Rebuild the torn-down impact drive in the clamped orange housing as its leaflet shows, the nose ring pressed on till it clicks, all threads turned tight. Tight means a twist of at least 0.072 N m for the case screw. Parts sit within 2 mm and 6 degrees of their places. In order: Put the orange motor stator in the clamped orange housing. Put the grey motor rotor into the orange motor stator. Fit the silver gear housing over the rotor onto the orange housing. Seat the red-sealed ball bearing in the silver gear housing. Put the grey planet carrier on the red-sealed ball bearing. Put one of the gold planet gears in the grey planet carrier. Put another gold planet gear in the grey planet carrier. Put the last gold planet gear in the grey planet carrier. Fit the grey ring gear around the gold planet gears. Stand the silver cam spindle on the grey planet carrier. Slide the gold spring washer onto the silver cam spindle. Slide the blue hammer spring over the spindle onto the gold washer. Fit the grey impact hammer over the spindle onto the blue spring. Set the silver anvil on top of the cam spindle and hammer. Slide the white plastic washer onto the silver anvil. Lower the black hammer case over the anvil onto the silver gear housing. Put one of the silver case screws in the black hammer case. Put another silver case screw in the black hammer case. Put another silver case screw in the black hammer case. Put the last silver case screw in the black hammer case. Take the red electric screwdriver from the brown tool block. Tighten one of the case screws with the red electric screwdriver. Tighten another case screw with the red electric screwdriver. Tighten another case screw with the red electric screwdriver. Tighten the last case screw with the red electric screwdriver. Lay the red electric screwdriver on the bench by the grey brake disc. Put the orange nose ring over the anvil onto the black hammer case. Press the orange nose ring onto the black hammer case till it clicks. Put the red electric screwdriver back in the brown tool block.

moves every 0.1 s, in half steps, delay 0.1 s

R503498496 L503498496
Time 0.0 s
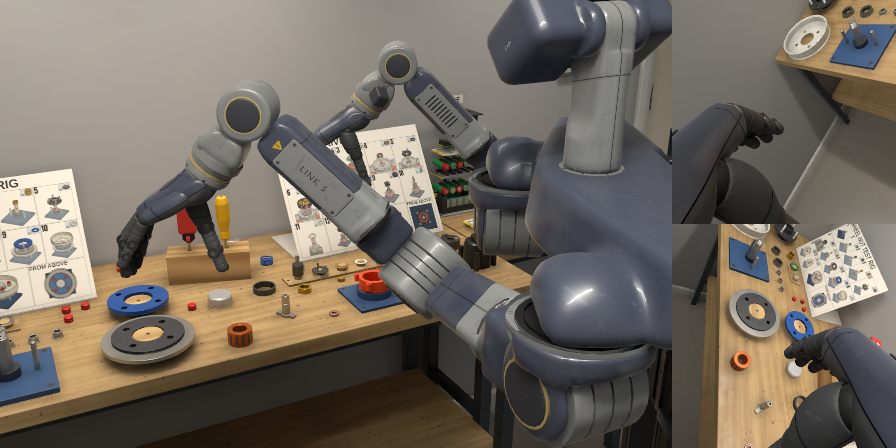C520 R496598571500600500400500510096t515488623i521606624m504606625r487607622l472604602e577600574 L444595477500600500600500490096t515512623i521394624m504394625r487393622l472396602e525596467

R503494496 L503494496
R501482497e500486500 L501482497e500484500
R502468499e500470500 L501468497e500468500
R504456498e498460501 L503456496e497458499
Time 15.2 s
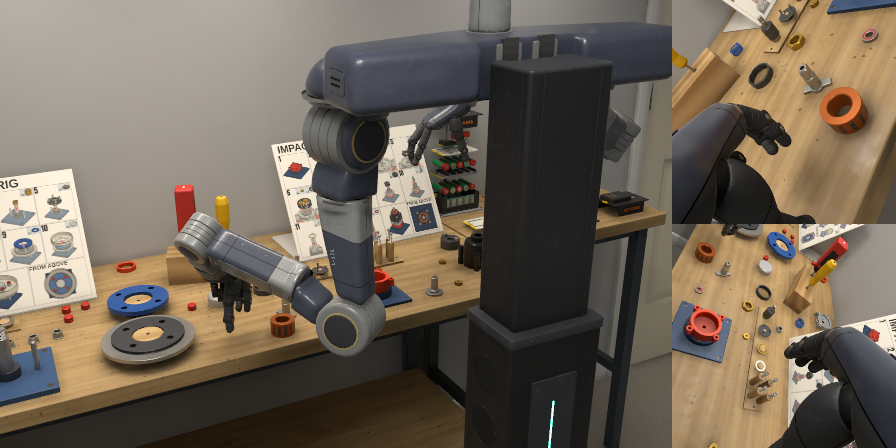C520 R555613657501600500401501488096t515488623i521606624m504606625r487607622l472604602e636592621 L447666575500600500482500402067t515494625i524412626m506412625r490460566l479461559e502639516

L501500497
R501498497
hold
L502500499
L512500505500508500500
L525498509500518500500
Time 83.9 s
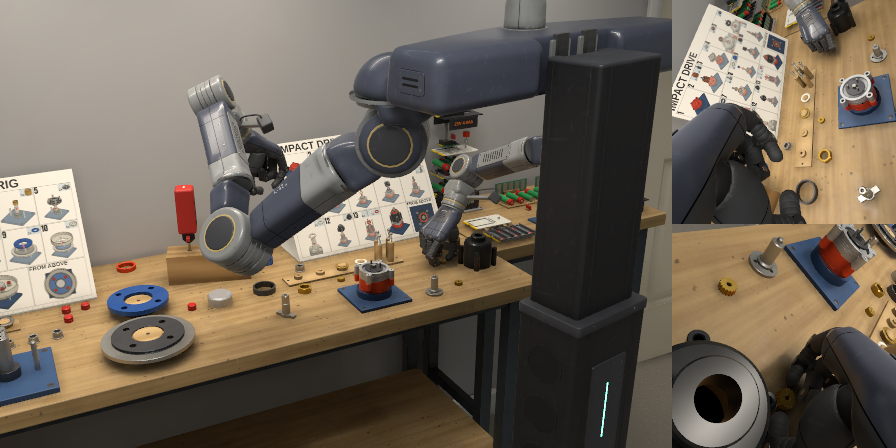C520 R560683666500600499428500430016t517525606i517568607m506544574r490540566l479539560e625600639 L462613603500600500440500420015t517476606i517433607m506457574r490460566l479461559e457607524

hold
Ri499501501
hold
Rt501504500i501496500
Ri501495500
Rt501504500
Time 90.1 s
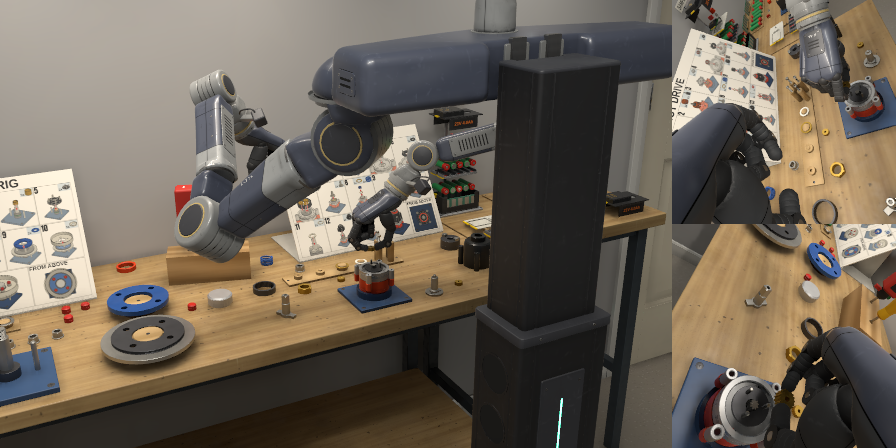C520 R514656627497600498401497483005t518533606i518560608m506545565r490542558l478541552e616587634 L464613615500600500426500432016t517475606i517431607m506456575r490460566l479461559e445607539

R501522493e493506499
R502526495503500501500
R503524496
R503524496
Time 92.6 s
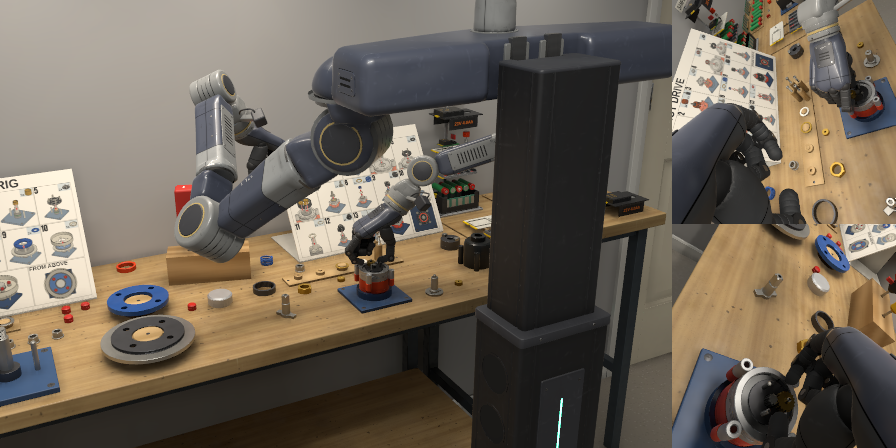C520 R514664626497600499401497483016t517525607i517569608m506544574r490540566l479539558e615590633 L464613615500600500426500432016t517475606i517431607m506456575r490460566l479461559e445607539

R502468499
R507452501500502500500
R535464506499512498500e537472500
R566488512499522498500e562478489
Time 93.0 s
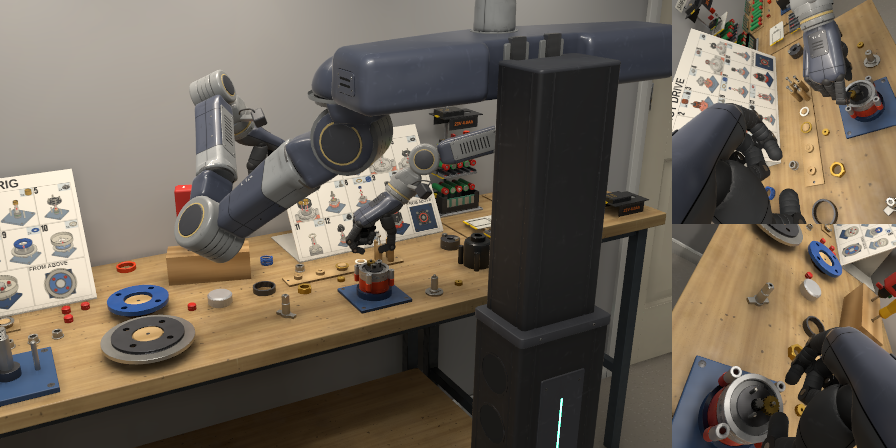C520 R516656626497600499401497485016t517525607i517569608m506544574r490540566l478539559e617587634 L464613615500600500426500432016t517475606i517431607m506456575r490460566l479461559e445607539

R585510517499528498500e578490475
R593522520499532498500e583500464
R595526519501532497500
R595526519501532497500
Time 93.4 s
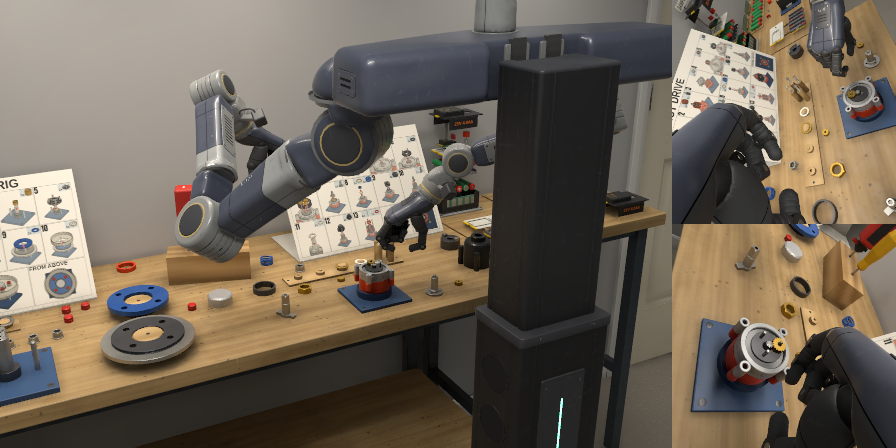C520 R537660631498600500401498511016t517525607i517569608m506544574r490540566l478539559e638585625 L464613615500600500426500432016t517475606i517431607m506456575r490460566l479461559e445607539

R593526520501532497500
R590528519501532497500
R586532519498530496500
R577538515498526496500
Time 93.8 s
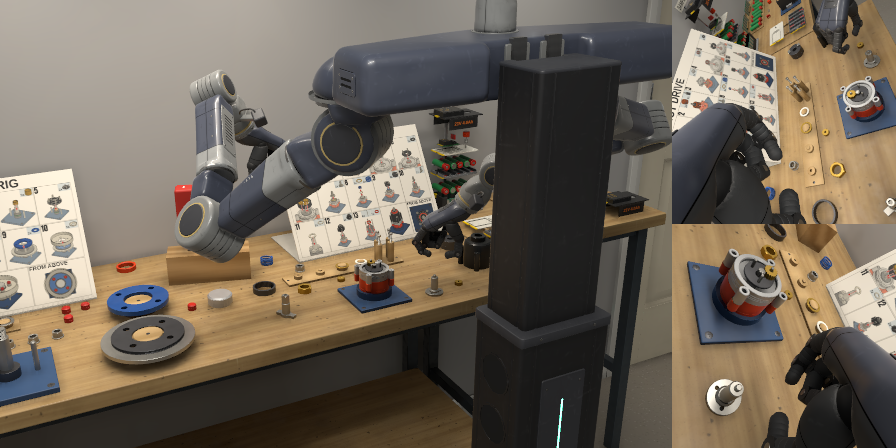C520 R555665635499600500405500532016t517525607i517569608m506544574r490540566l478539559e651588614 L464613615500600500426500432016t517475606i517431607m506456575r490460566l479461559e445607539

R554540511501518497500
R528536505502510499500
R510522501
hold
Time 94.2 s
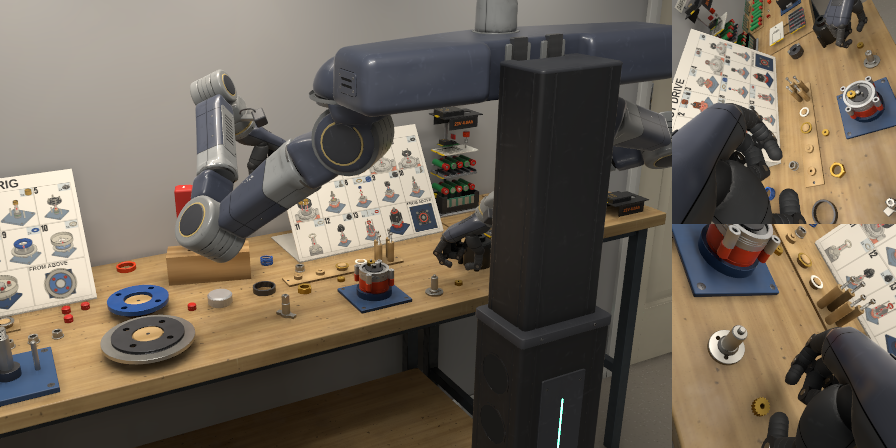C520 R565673637500600500410501543016t517525607i517569608m506544574r490540566l478539559e657591604 L464613615500600500426500432016t517475606i517431607m506456575r490460566l479461559e445607539

hold
hold
R500514496500510500500
R499530494500518500500
R499538494500512500500
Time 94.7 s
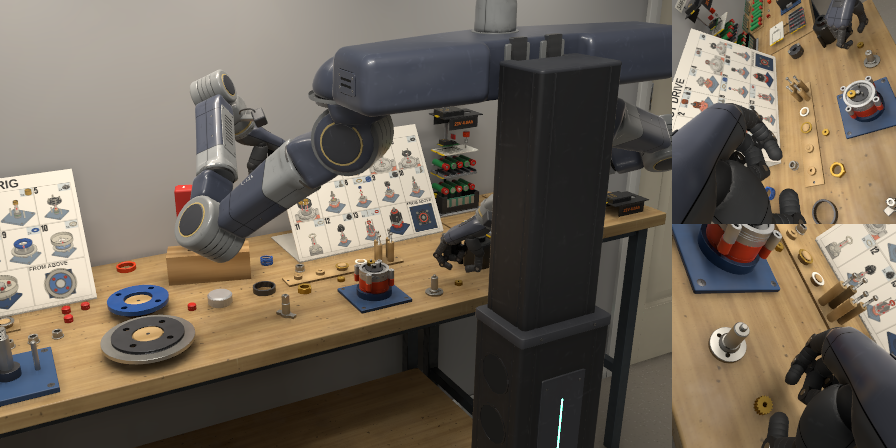C520 R565675637501600500411501545016t517525607i517569608m506544574r490540566l478539559e657595602 L464613616500600500426500432016t517475606i517431607m506456575r490460566l479461559e445607539

R500538496
R501524497
R501506497500500500500
R501500497
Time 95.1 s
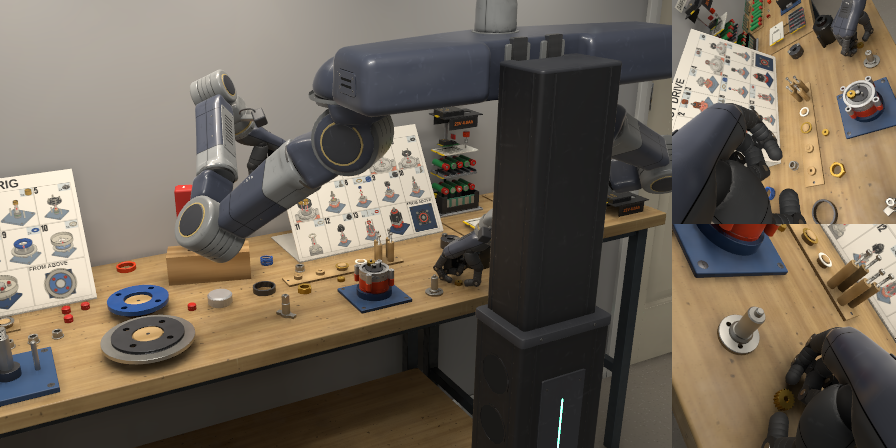C520 R565682636501600499413501550016t517525607i517568608m506544574r490540566l478539559e655602598 L464613615500600500426500432016t517475606i517431607m506456575r490460566l479461559e445607539

hold
Rt500504500i500496500
Rt501505500i501495500
Ri501495500
Ri500495500
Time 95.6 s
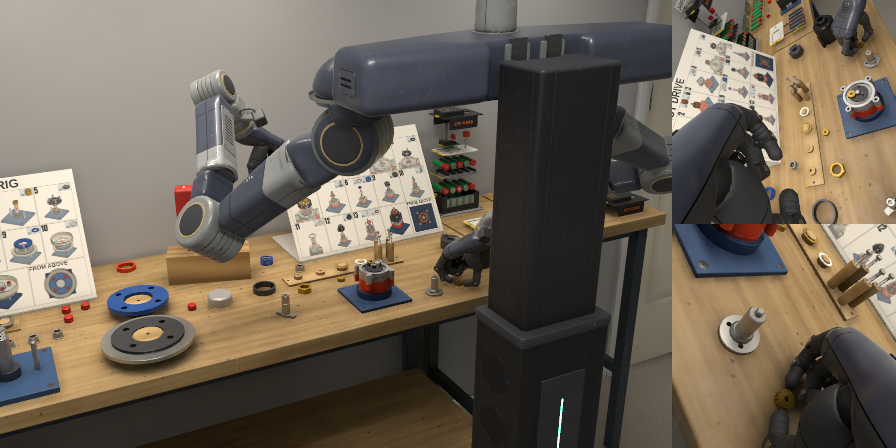C520 R565682636501600499414501550010t517529607i518565608m506544574r490540566l478539559e655602598 L464613615500600500426500432016t517475606i517431607m506456575r490460566l479461559e445607539

Ri500495500
Rt500502499i501495500
Rt500503499i501495500
Rt500501500i499500500
